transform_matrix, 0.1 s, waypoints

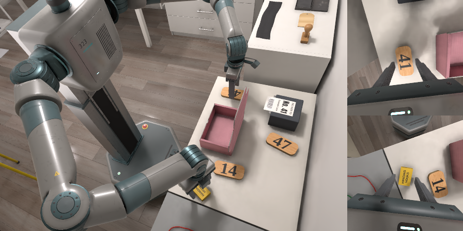R 590 -264 42, -1 0 -100, 44 90 0, 69. L 582 240 39, 0 -1 -100, -1 -100 1, 72. Base. Camera 754 -502 930, -36 47 -81, 90 39 -17
right matrix: -0.896 0.445 -0.005 0.590 0.445 0.896 -0.001 -0.264 0.004 -0.003 -1.000 0.042; gripper: 0.069
left matrix: 1.000 -0.007 0.000 0.582 -0.007 -1.000 -0.006 0.240 0.000 0.006 -1.000 0.039; gripper: 0.072
base: 0.000 0.000 0.000

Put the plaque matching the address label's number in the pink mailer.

right matrix: -0.895 0.445 -0.004 0.590 0.445 0.895 -0.002 -0.264 0.002 -0.003 -1.000 0.026
left matrix: 1.000 0.000 -0.001 0.581 0.000 -1.000 0.001 0.241 -0.001 -0.001 -1.000 0.024
